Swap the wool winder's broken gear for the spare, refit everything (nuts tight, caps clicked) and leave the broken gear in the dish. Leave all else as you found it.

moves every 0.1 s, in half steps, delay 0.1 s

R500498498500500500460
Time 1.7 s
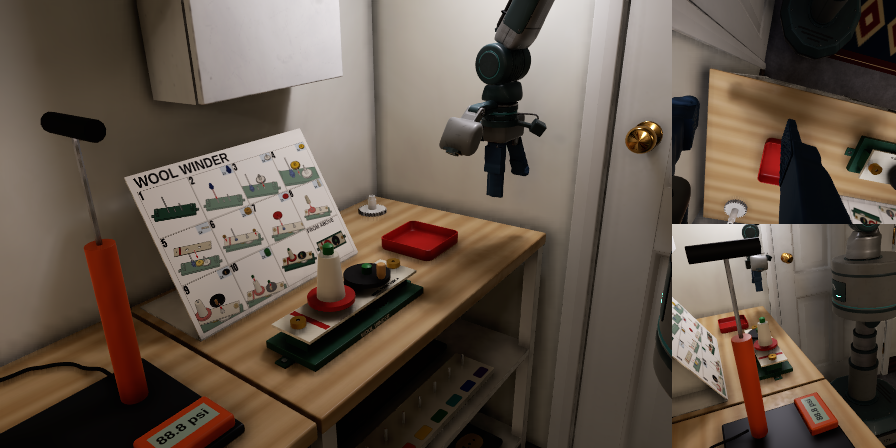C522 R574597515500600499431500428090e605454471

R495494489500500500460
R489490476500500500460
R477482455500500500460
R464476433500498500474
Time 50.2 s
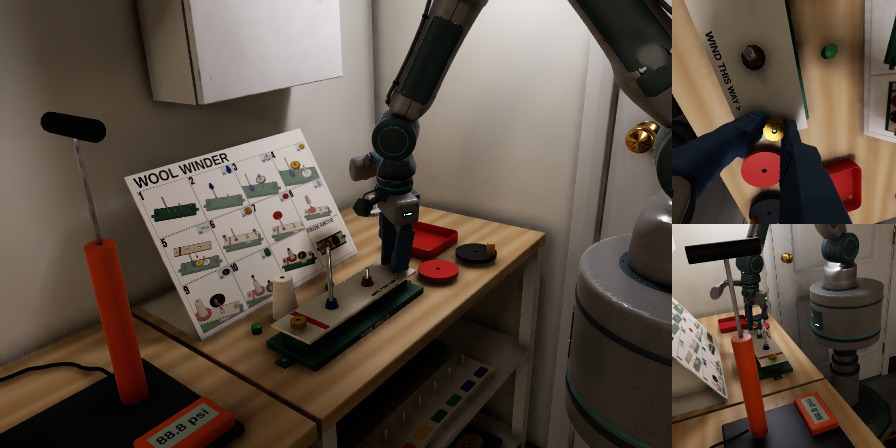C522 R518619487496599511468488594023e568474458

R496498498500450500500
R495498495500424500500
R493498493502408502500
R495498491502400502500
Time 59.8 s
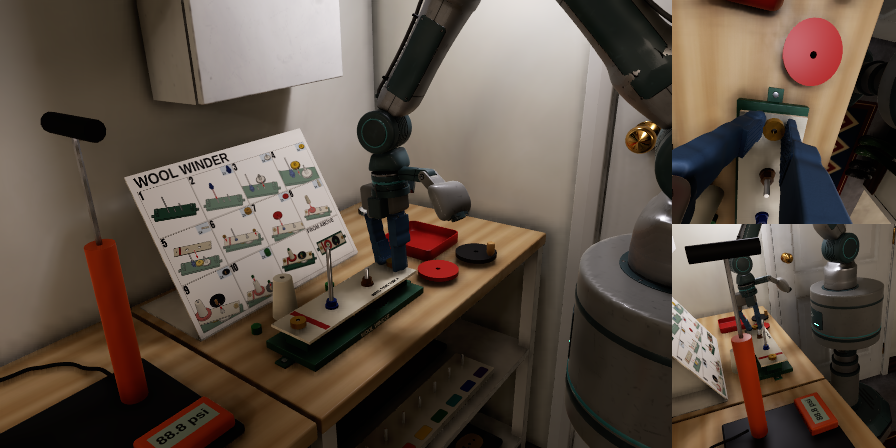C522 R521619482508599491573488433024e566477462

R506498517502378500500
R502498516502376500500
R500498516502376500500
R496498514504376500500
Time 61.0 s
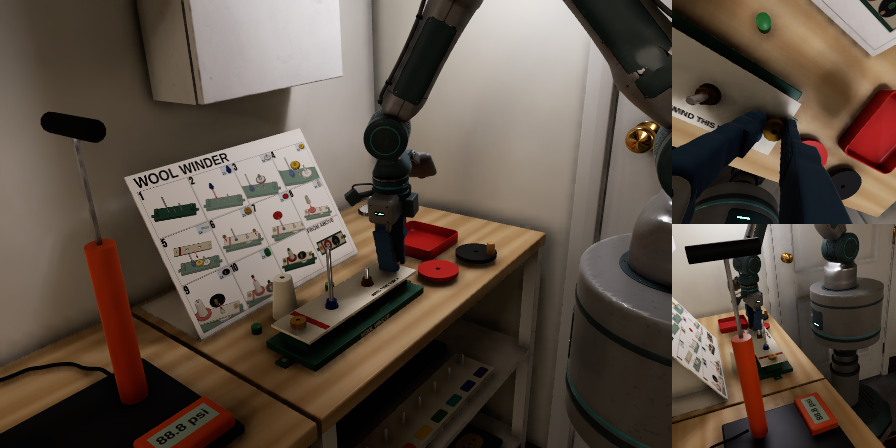C522 R521619487505599511544488589024e566475458

hold
hold
hold
R504496498500516500500
R508496501500540500500
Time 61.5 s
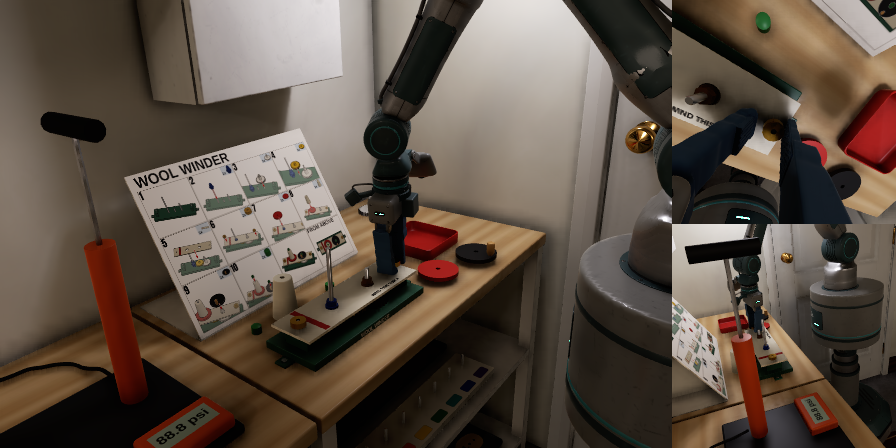C522 R521619487505599511543488589034e566475458

R512498497500572500500
R513498493500602500500
R514498488500618500500
R510498485498624500500
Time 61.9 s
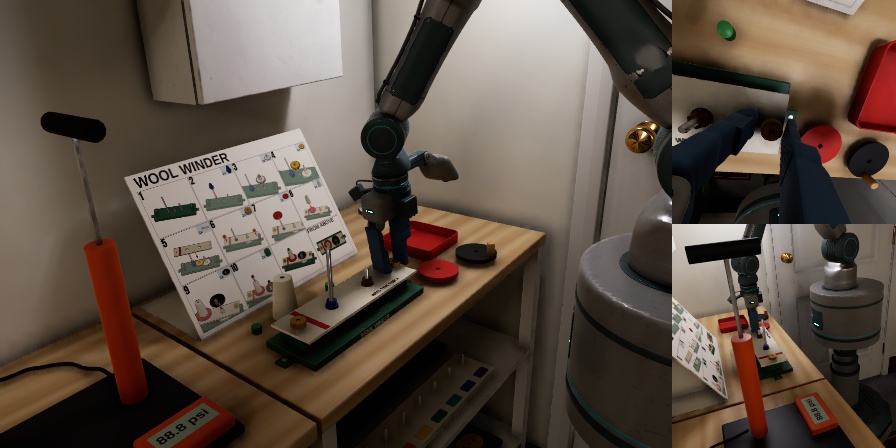C522 R522619487510599507579488560034e566476459

R506498483498624500500
R500498484498624500500
R498498484498624502500
R494498483498624502500
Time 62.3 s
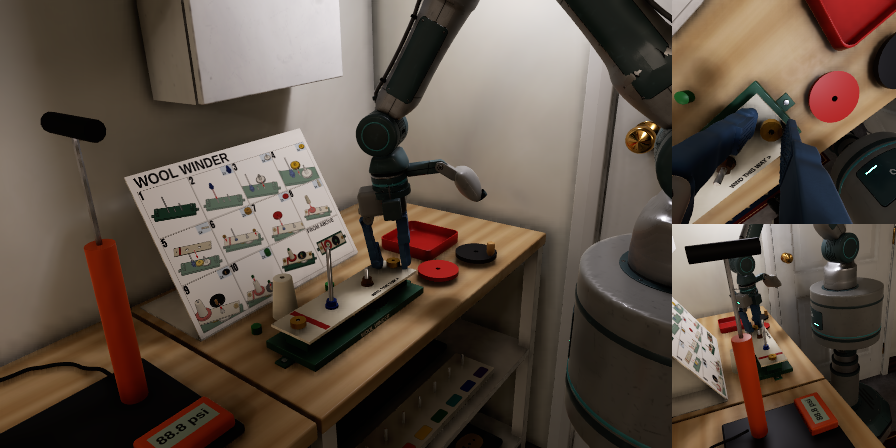C522 R523619483512599497596488477034e565477461

R492498487498622500500
R489498489498622500500
R487498494498624502500
R486496496500624502500
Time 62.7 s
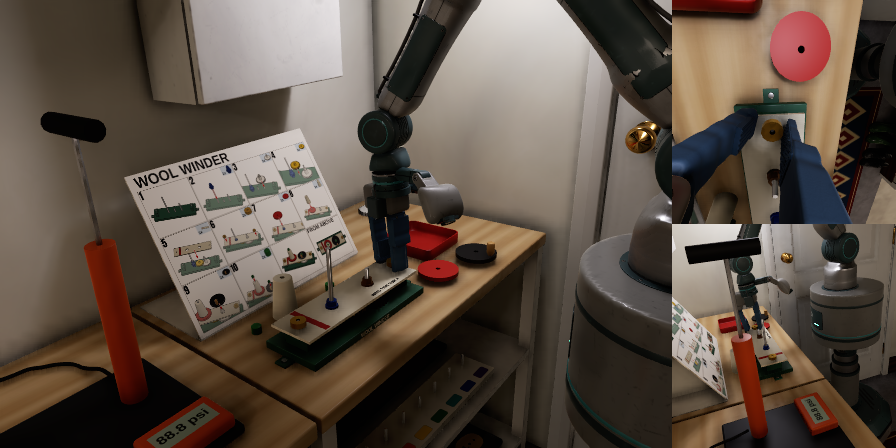C522 R521619481506599489543488411034e566477462

R486496500500622502500
R486496502500622502500
R487498508498624502500
R489496511500624502500
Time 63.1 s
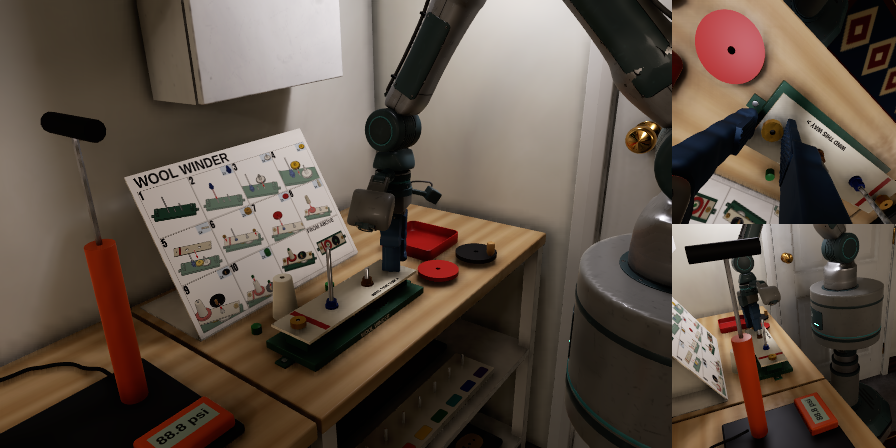C522 R518619481496599489458488410034e568475462

R492498513500620502500
R494496513500616502500
R498498514500612502500
R500496514502606502500
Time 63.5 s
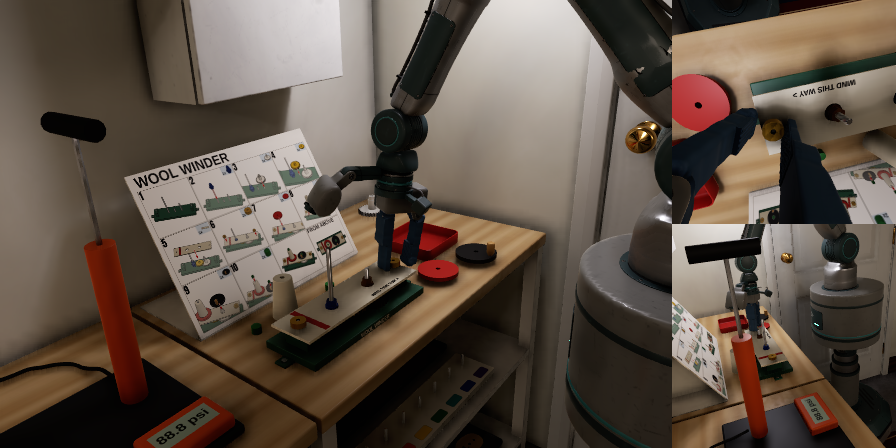C522 R516619483489599496404488474034e569474461

R505498513502604500500
R507496513500604500500
R509498511500604500500
R511498511500604500500
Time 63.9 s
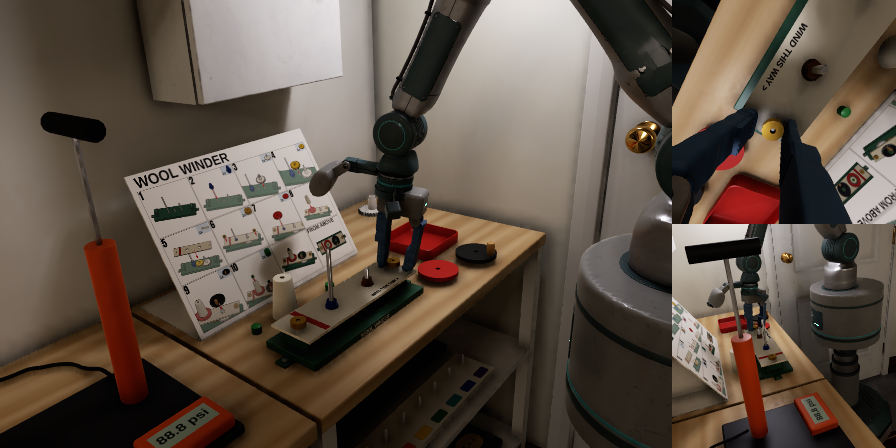C522 R516619486489599505412488547034e569474460

R513498508500606500500
R513498508502600500500
R514498504502584500500
R510498501500560500500
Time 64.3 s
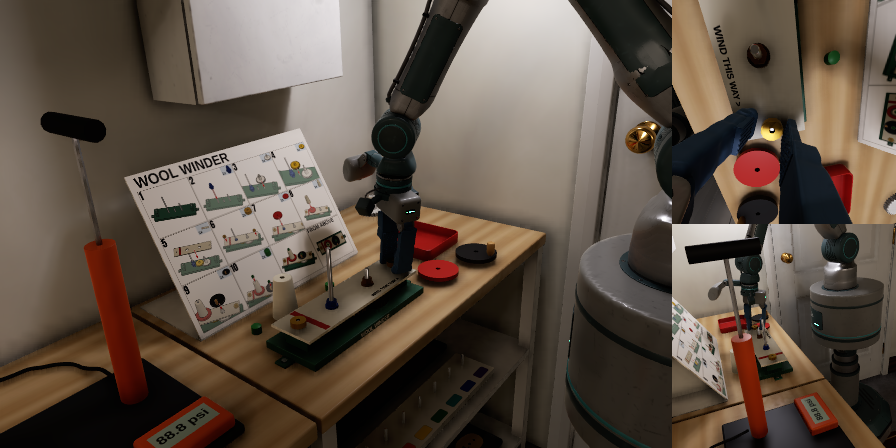C522 R518619488496599511466488593034e568474459

R506496497500532500500
R505496495500510498475
hold
hold
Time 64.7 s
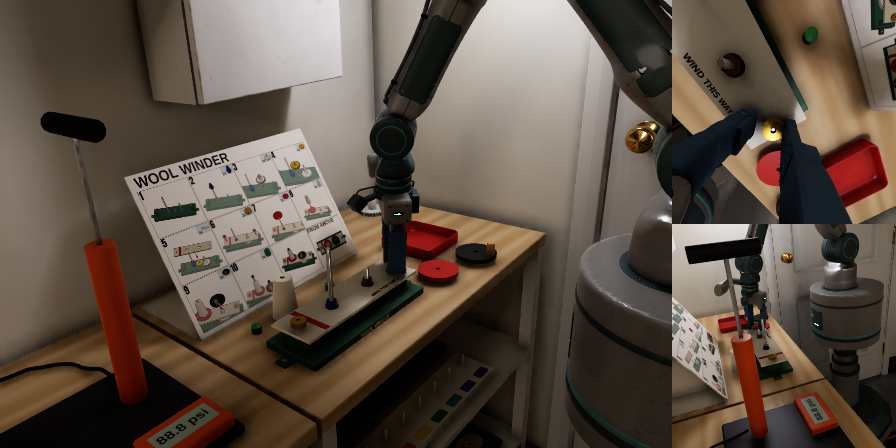C522 R519619488499599512494488599034e567474458

R502498498
hold
hold
R500498498500490502500
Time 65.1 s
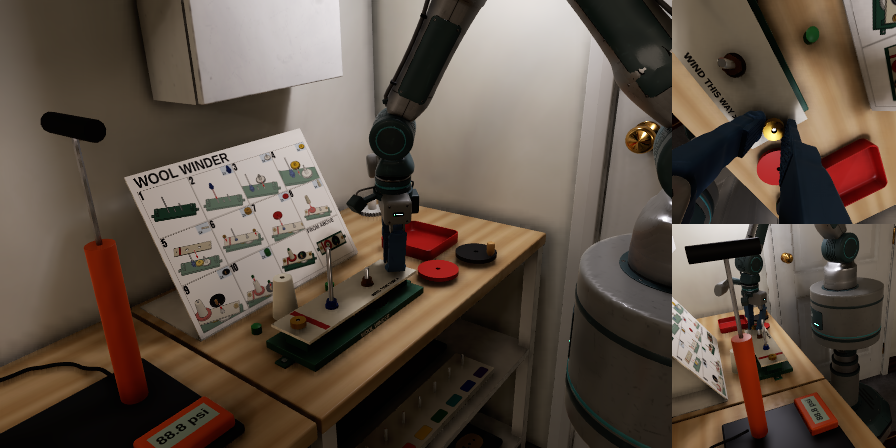C522 R519619488500599512493488599025e567474458

R498498498500468502500
R494498497500442500500
R493498495500416500500
R493498493500400500500
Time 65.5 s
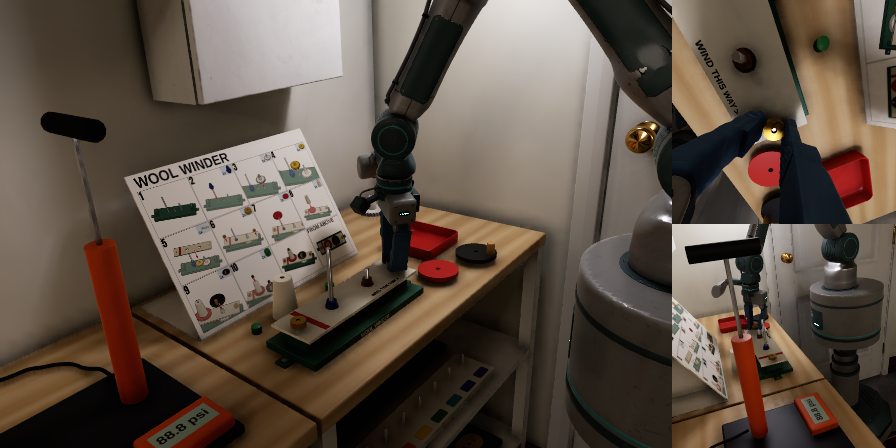C522 R518619488497599512472488595024e568474458

R493498491500396500500
R495498489500396500500
R497498488500396500500
R501498488500396500500
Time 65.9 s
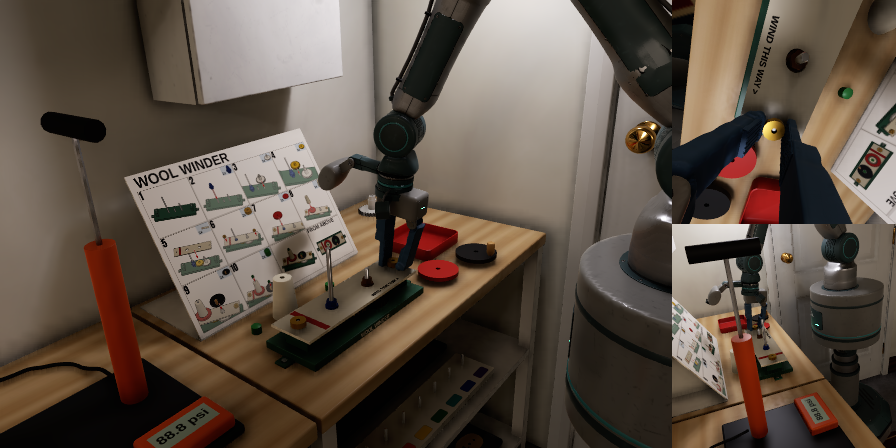C522 R516619486490599506416488553024e569474459

R503498488500396500500
R506498487500392500500
R508498487500388500500
R512498487500382500500
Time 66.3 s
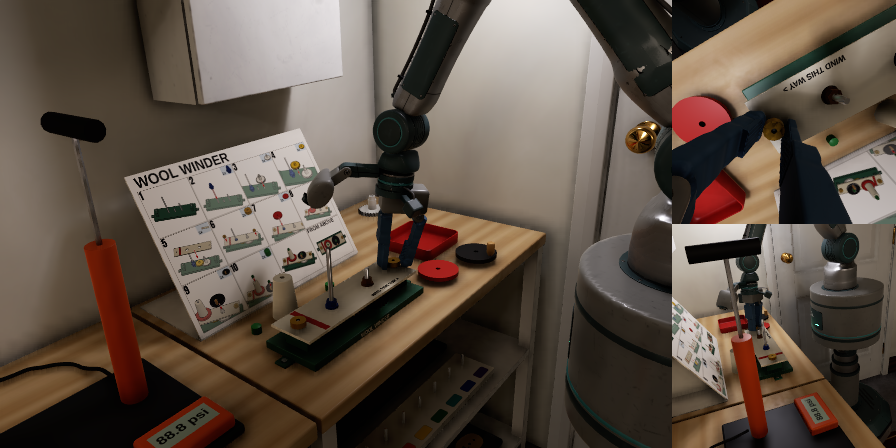C522 R516619484488599498402488482024e569474461

R513498490500378500500
R517498492500376500500
R519498494500376498500
R518498498500376498500
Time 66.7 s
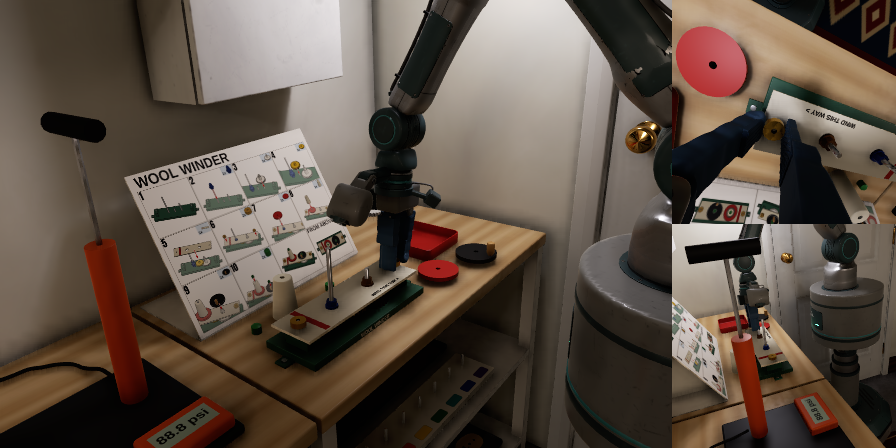C522 R517619481493599489450487414024e569475462

R520498502502376498500
R519498506502376498500
R517498508502376498500
R515498512502376498500
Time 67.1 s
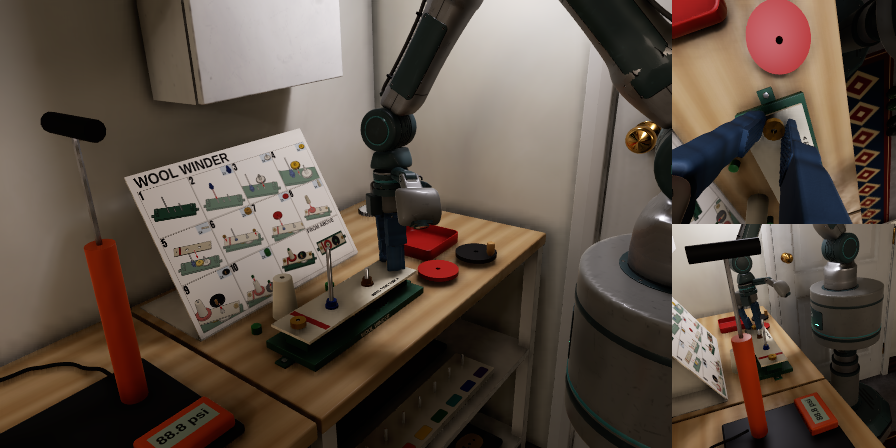C522 R520619481504599488535488407024e567476463

R512498514502376498500
R510498515502376500500
R506498517502376500500
R502498516502376500500
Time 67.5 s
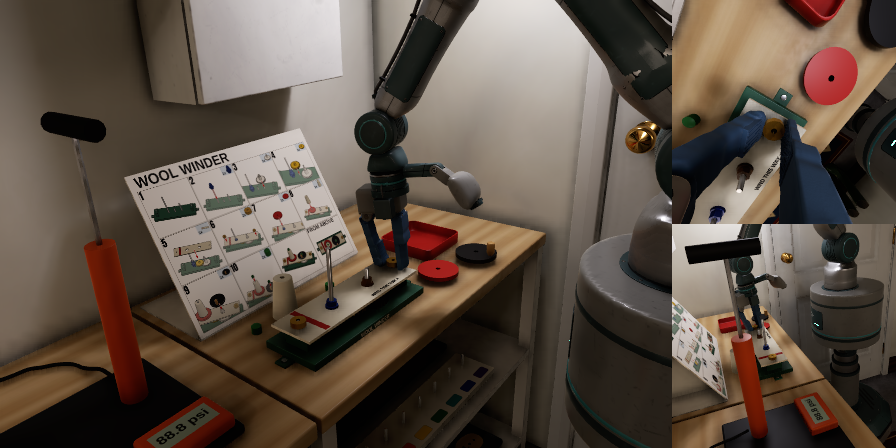C522 R522618483511599495594488468024e565477461

R500498516504376500500
R496498516504376500500
R494498513502382500500
R493498509502402500500
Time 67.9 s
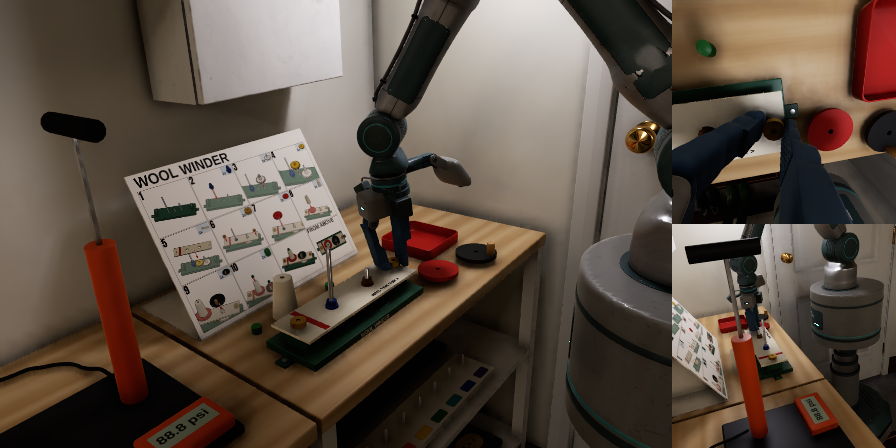C522 R522618486510599506584488553024e565476459

R495498505502428500500
R498498504502460500500
hold
hold
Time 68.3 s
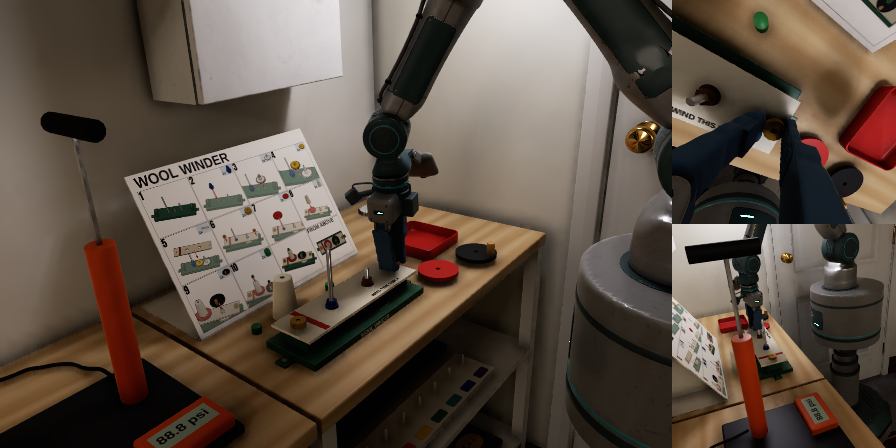C522 R521618487506599510544488589024e566475458

hold
R502498500502500500510
hold
hold
hold
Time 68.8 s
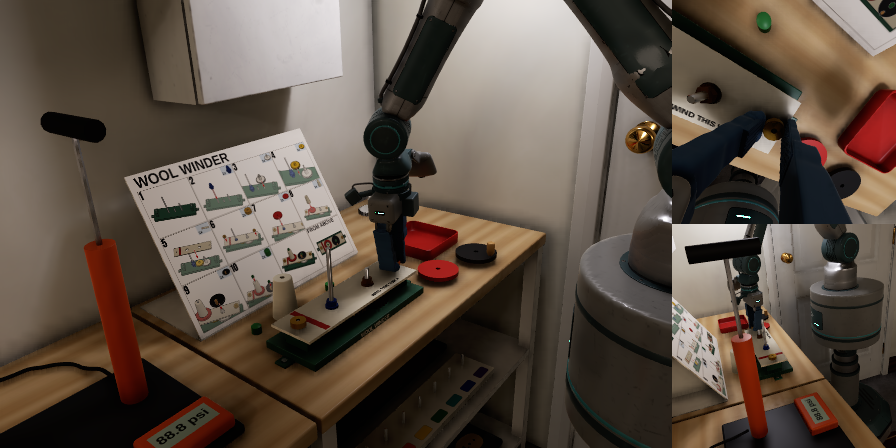C522 R521618487505599510543488589029e566475458

R504498498500514500500
R508498499500538500500
R512498497500568500500
R513498493500598502500
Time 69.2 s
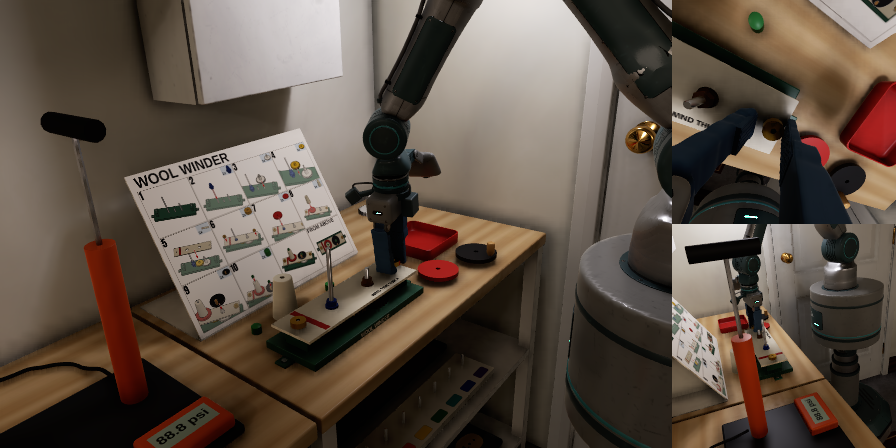C522 R521619487507599510553488584035e566475458

R511498489500618502500
R510498485498624500500
R506498483498624500500
R502498482498624500500
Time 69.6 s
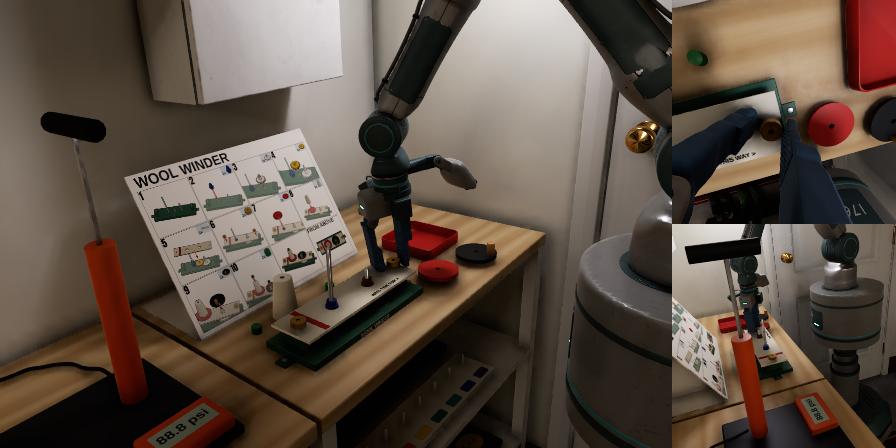C522 R523619485511599503597488522035e565476460

R498498484498624500500
R494498485498624502500
R492498487498622502500
R489496489498622502500
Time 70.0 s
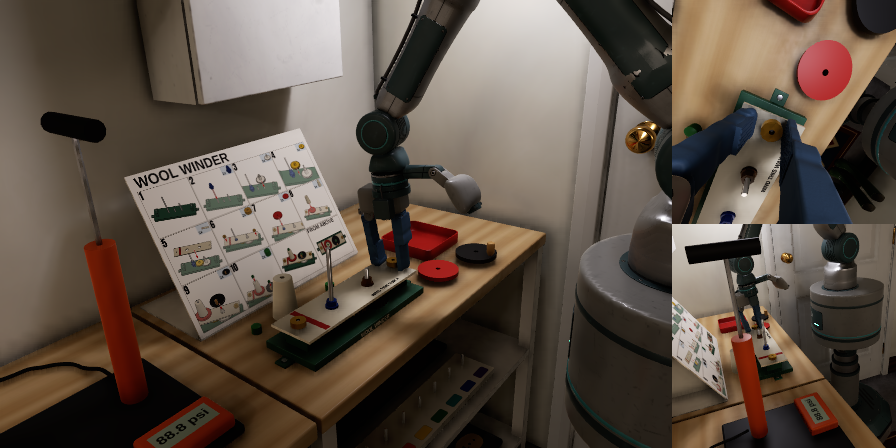C522 R522619482510599493578488439035e566477461

R487496492498624502500
R486496496498624502500
R486498500498622502500
R485498504498622502500
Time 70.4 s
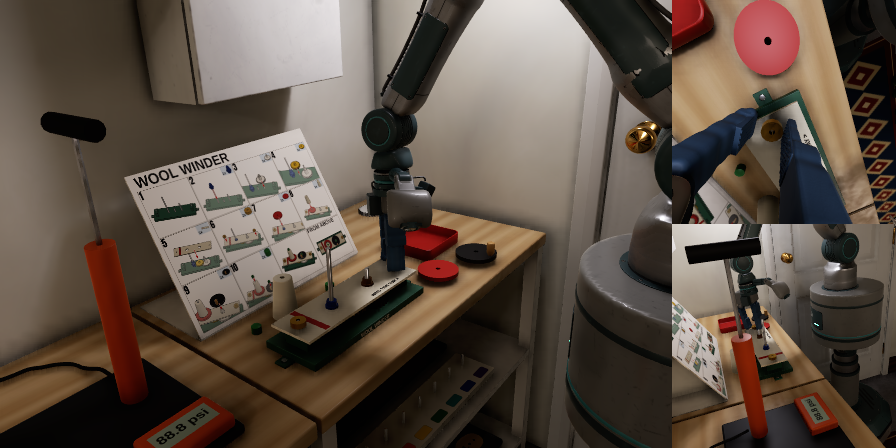C522 R519619480501599488502488401035e567476462

R487498507500624502500
R489496511500624502500
R491496511500620502500
R494498513500616502500
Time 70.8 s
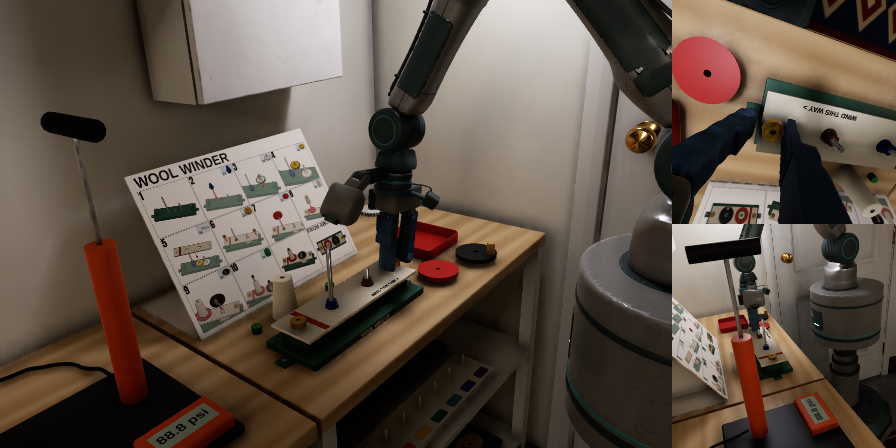C522 R516619482491599492425488435035e569475462

R498498514500612502500
R500496514500608500500
R504496515500604500500
R505498513502604500500
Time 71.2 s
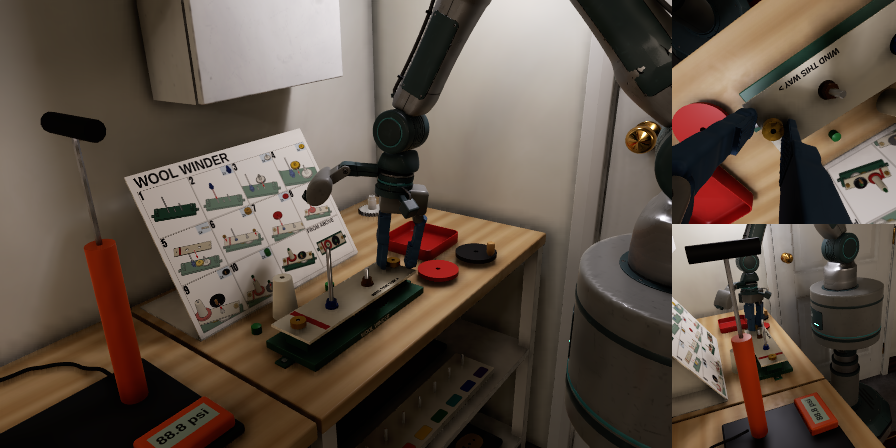C522 R516619485488599500401488510035e569474460

R509498511502604500500
R511498509500604500500
R513496510500606500500
R515498508500602500500
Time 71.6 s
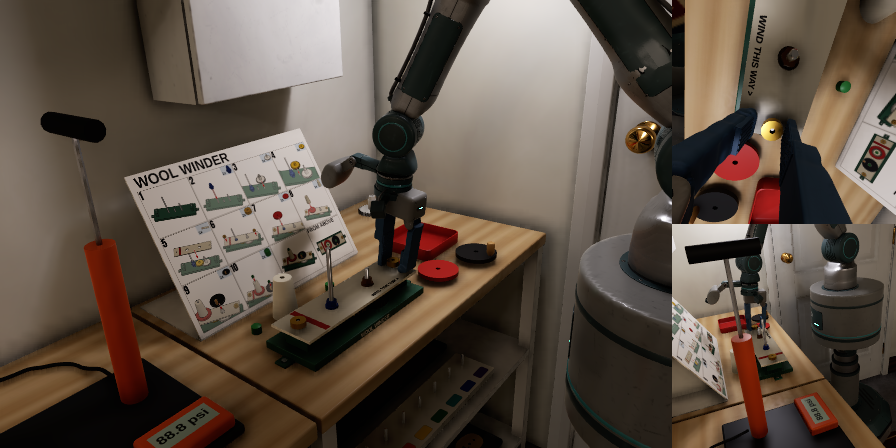C522 R517619487492599508434488574035e568474459

R514498504502586500500
R510498501502564500500
R506496497500534500500
R505498495500512500474
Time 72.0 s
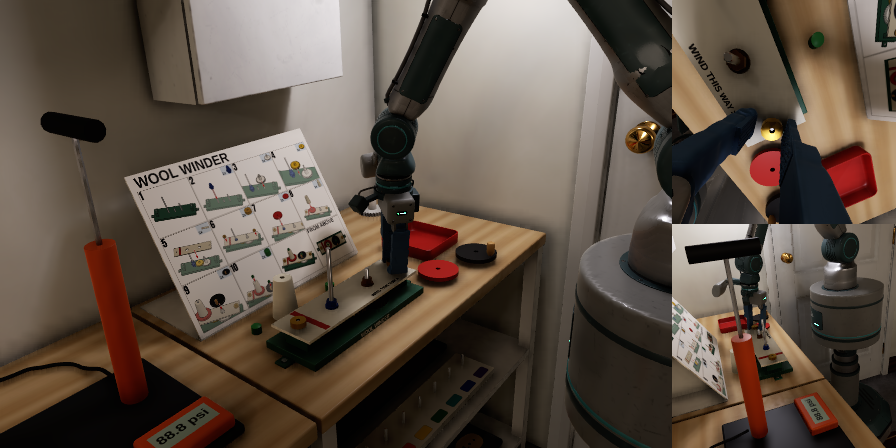C522 R519619488498599512488488599035e567474458

R502498496
hold
hold
R502498500500492500500
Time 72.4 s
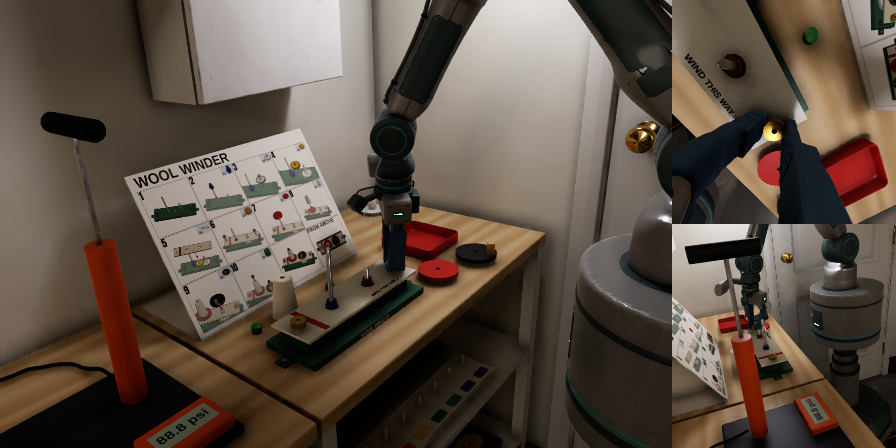C522 R519619487499599512494488599023e567474458

R498498500500470500500
R496498500500444500500
R494498497500418500500
R493498495500400500500
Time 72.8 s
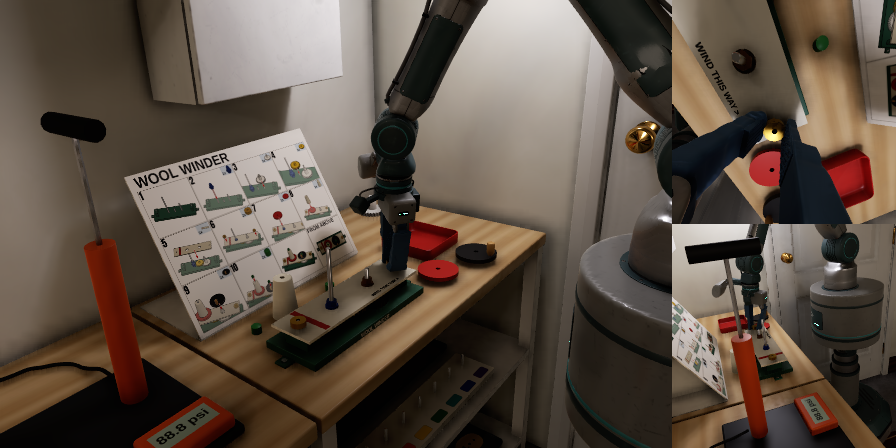C522 R518619487497599512474488596023e568474458

R493498493500394500500
R495498491502396500500
R497498490502396500500
R499498490502396500500
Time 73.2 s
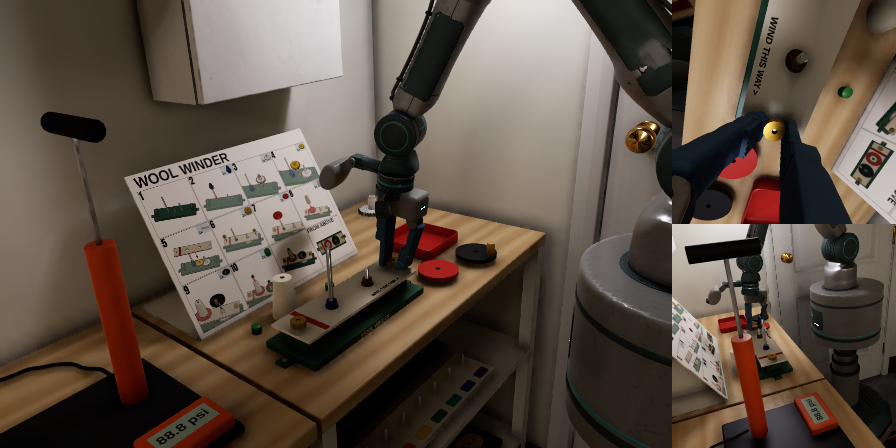C522 R517618486490599506417488555023e569474459

R501498488500396500500
R503498488500394500500
R507498489500388500500
R509498489500382500500
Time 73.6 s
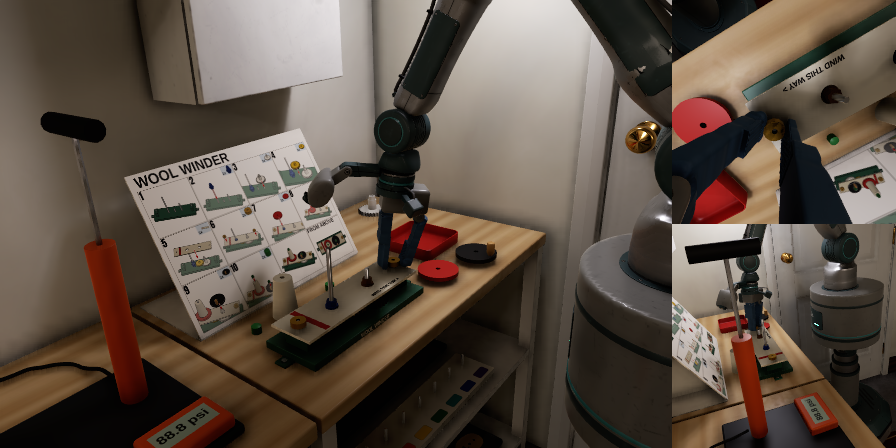C522 R516618484488599498402488484023e570474461

R513498490500378498500
R515498492502378498500
R517498494502376500500
R519498496500376500500
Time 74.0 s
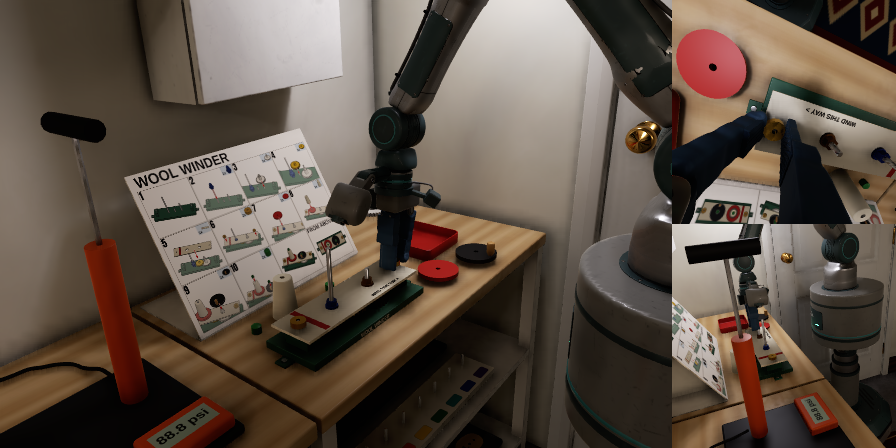C522 R517618481493599490448488415023e569475462

R518498500500376498500
R518498504502376498500
R517498506502376498500
R515498510502376498500
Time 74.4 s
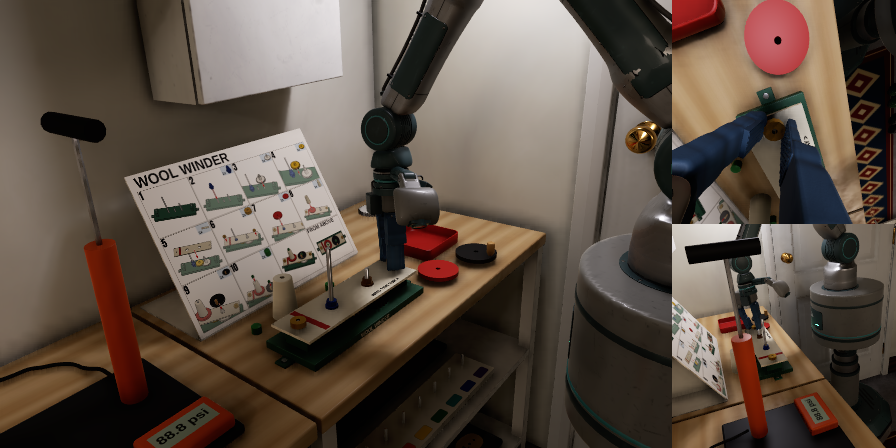C522 R520618481503599488533488406023e567476463

R513498512502376498500
R510498513502376498500
R508498515502376498500
R504498515502376500500
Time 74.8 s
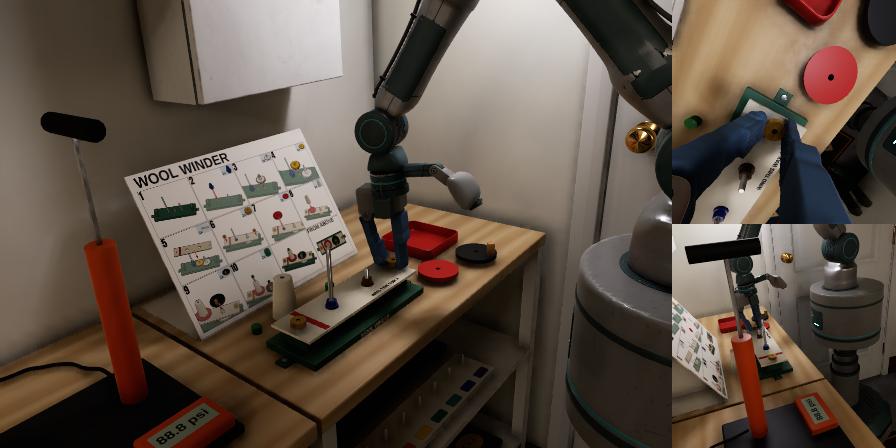C522 R522618483511599495593488466023e565477461

R500498516502376500500
R498498514504378500500
R494498513504380500500
R495498509502400500500
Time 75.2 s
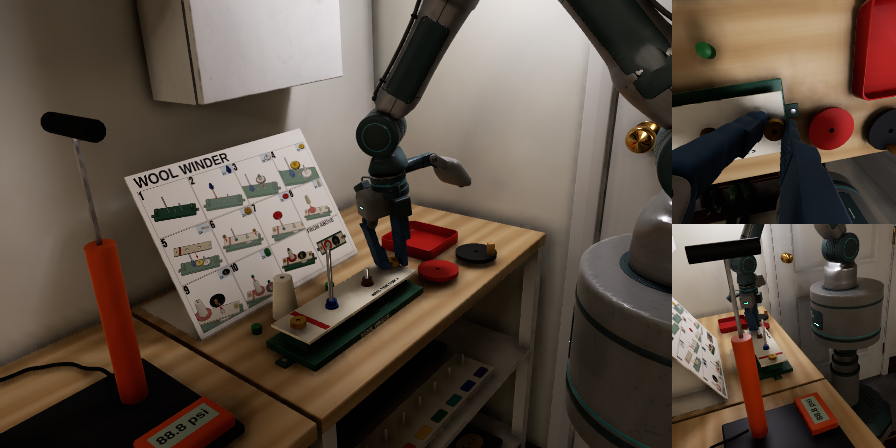C522 R522618486510599505585488551023e565476459

R495498505502424500500
R498498504502458500500
R502498502502484500500
hold
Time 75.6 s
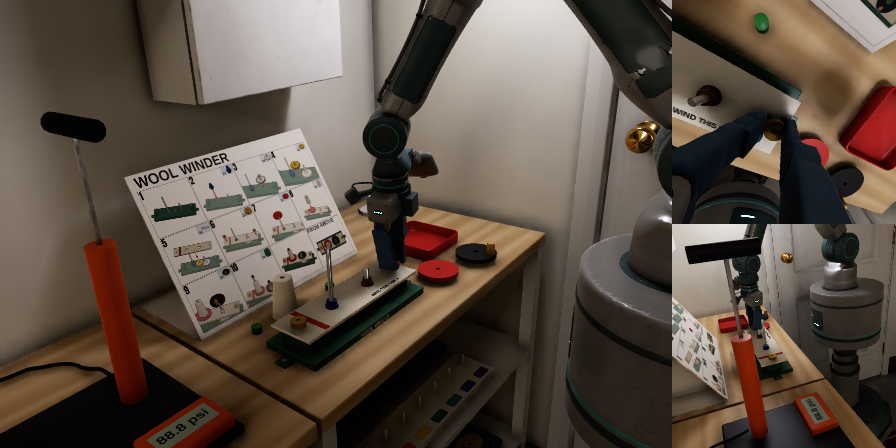C522 R521618487506599510545489589023e566475458

hold
R502498500502500500511
hold
hold
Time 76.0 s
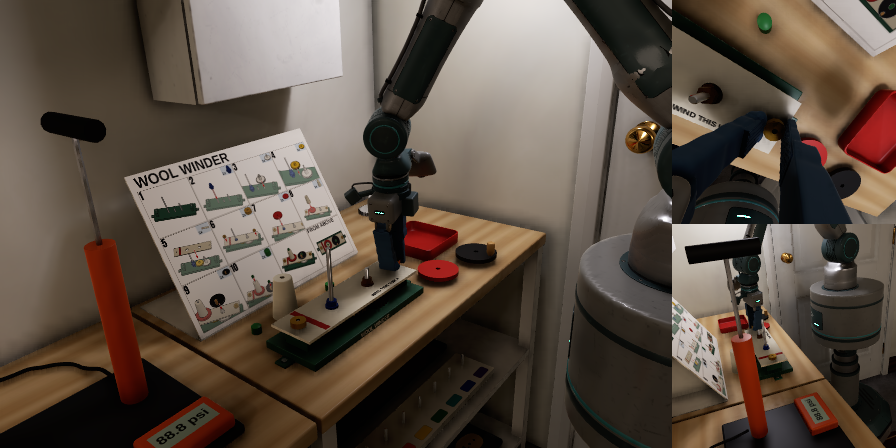C522 R521618487505599510543488589029e566475458

hold
R504498500500512500500
R508498501500536500500
R512498499500566500500
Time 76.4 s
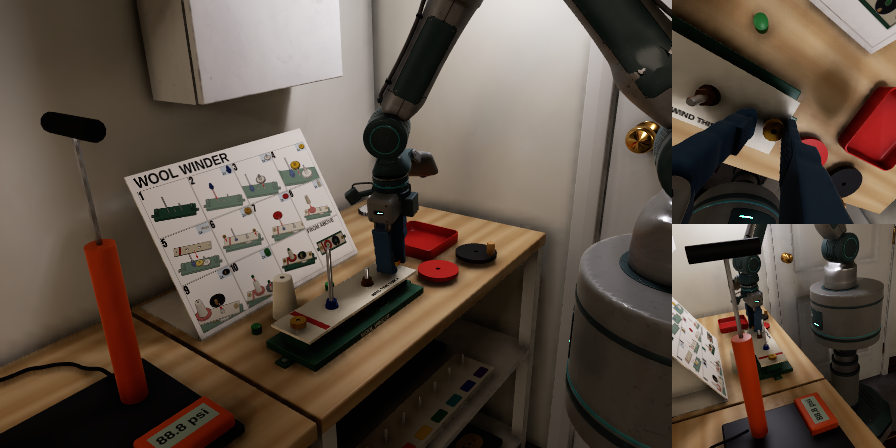C522 R521618487506599511548488587034e566475458

R513498493500596500500
R514498488498616500500
R510498485498622502500
R506496485500624502500
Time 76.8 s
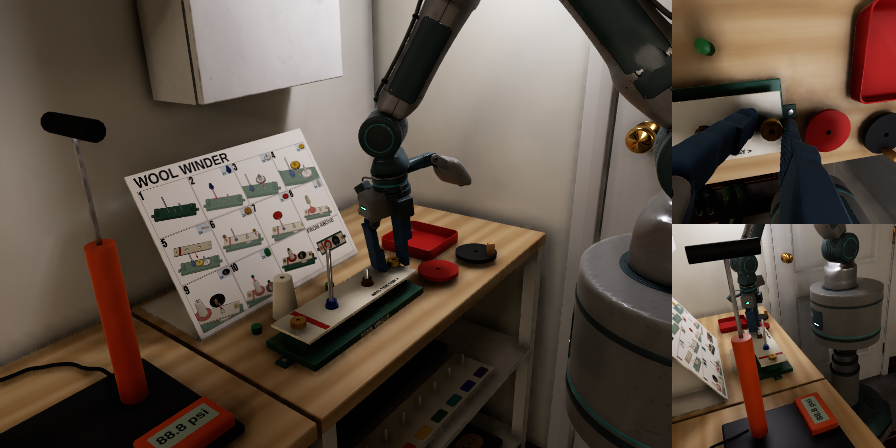C522 R523618486511599504593488535034e566476459

R502496484498624500500
R498498484498624500500
R494498483498624500500
R492498485498624500500
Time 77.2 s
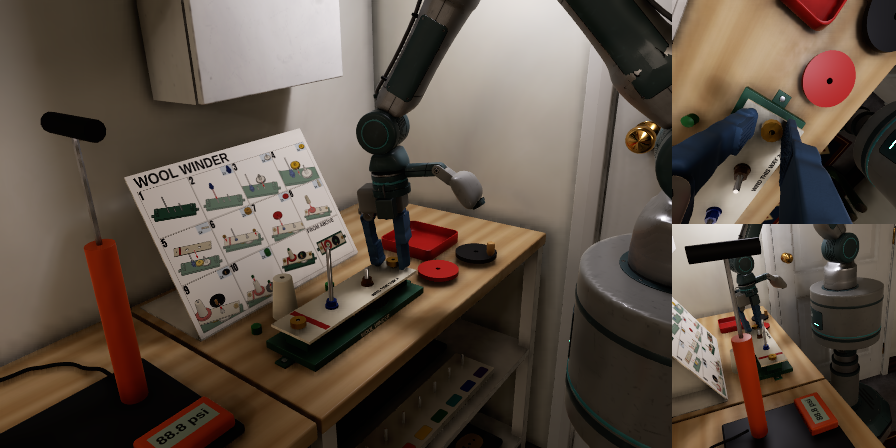C522 R523618482510599494586488450034e566476461

R489498489498622502500
R489498493498622502500
R486496496498622502500
R486496500498624502500
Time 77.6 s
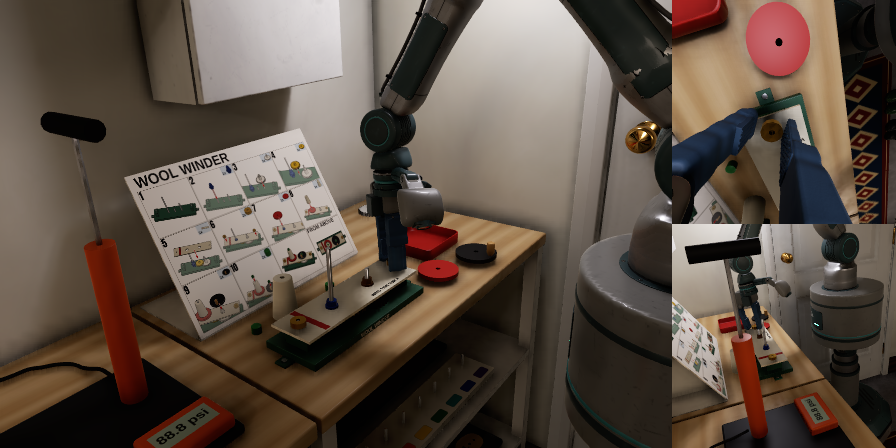C522 R520618480502599488516488402034e567476462

R485496504500624502500
R487498507500624502500
R489498509500622502500
R491498511500620502500
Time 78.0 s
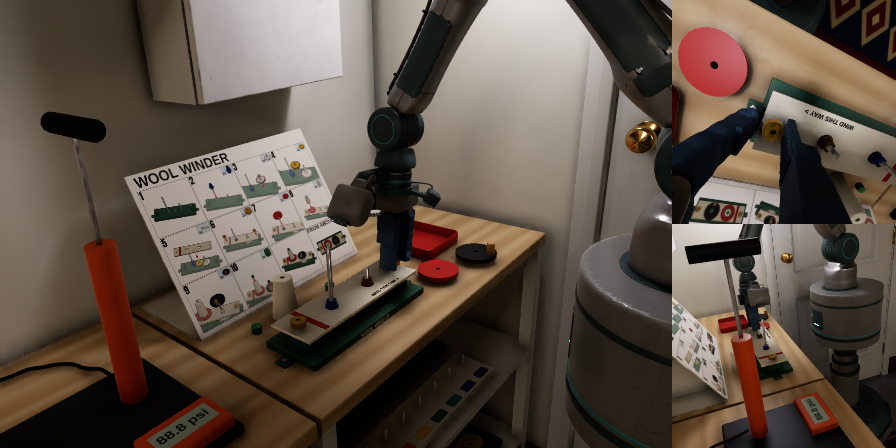C522 R517618481492599491434488426034e568475462

R494496513500618502500
R496496514500614502500
R500496514500608502500
R502498514500604500500
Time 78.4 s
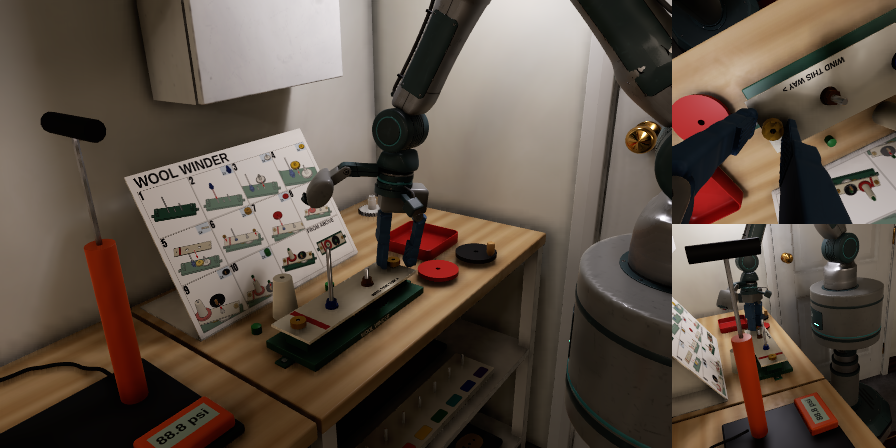C522 R515618484488599499401488499034e569474461

R507498513500602500500
R509498511500602500500
R511498509502604500500
R513498510502606500500
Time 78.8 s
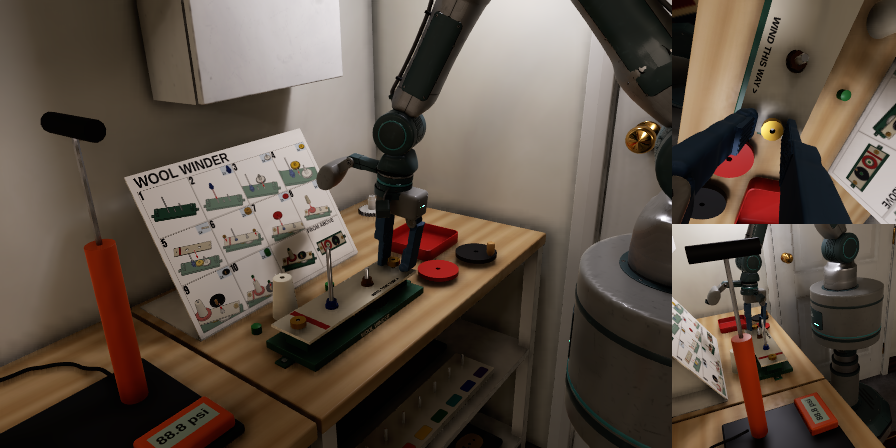C522 R516618487491599507426488566034e569474459

R513498508500604500500
R513496506500588500500
R512496501500566498500
R508498497500536500500
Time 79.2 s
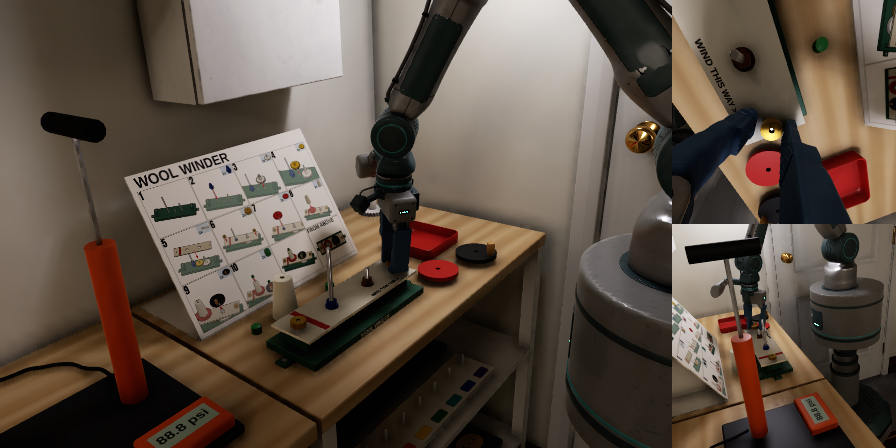C522 R519618488497599512483488598034e568474459

R505498495500514500475
hold
hold
hold
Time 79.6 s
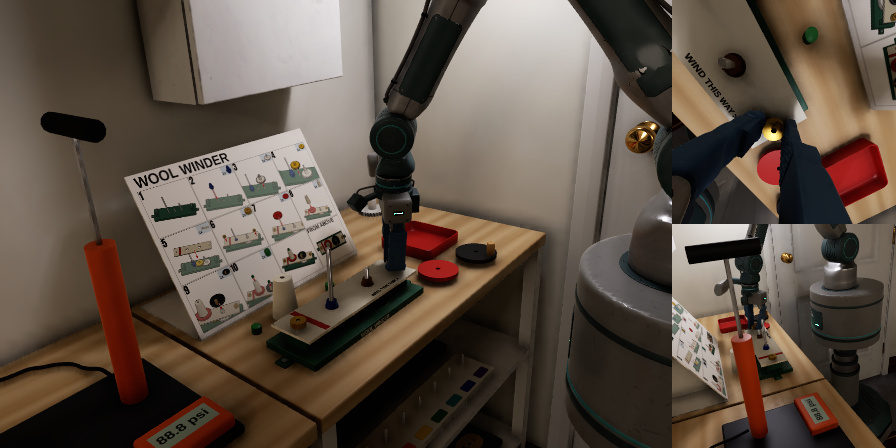C522 R519618488499599512494488599025e568474458

R500498498500494500500
R498496498500472500500
R494496497500446500500
R493496495500420500500
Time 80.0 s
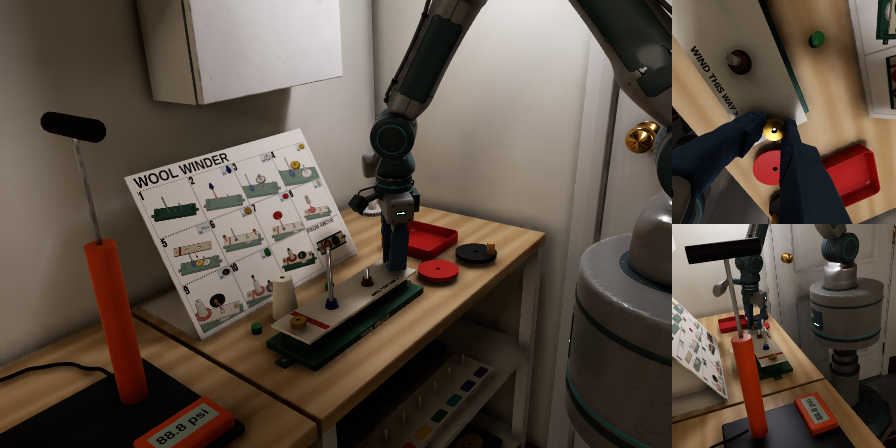C522 R519618488498599512481488597024e568474458

R491496493502402500500
R493496491502396502500
R495498489500396502500
R497498490500396500500
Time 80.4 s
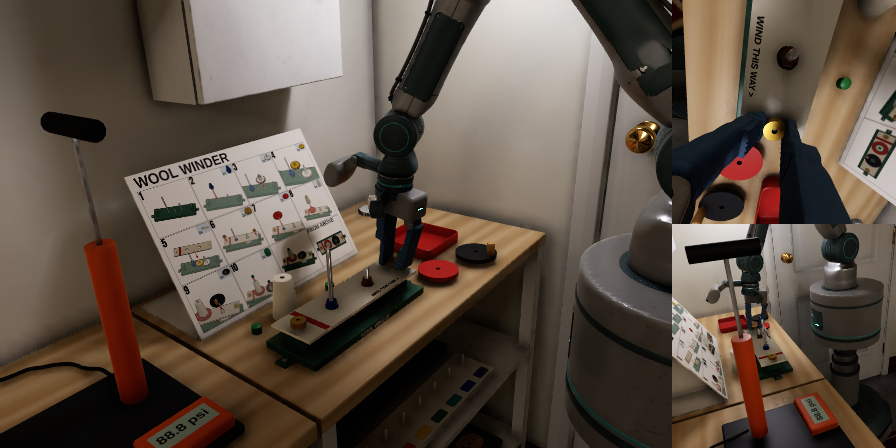C522 R517618486491599508424488564023e569474458

R499498488500396500500
R501498488500396500500
R503498488500394500500
R506498487500388500500
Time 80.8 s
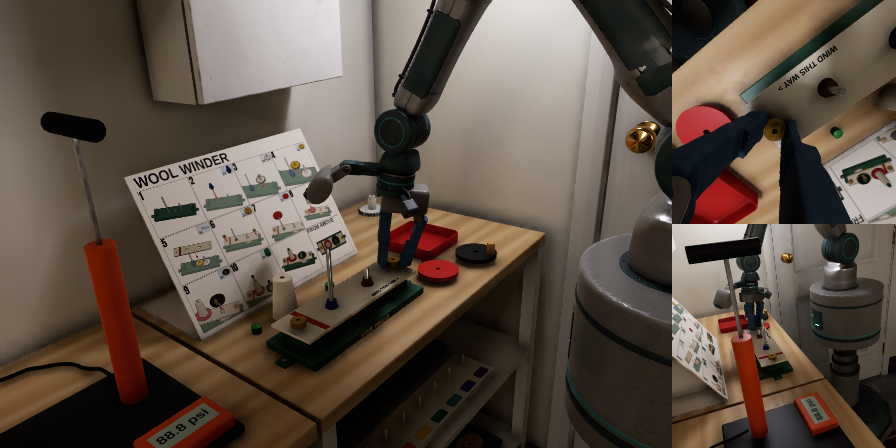C522 R516618484488599500401488495023e570474460

R510498487500384500500
R511498489500380498500
R515498492500376498500
R517498494500376500500
